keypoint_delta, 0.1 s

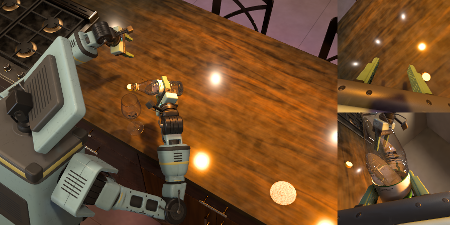R -118 1475 1151, -21 7 98, 43 -89 16, 59. L -259 1516 1395, 41 84 36, 5 38 -92, 66. Camera 2600, -5 82 57, 100 6 0

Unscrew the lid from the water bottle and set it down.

R500500500501496500494505499 L499497503503499504503497503
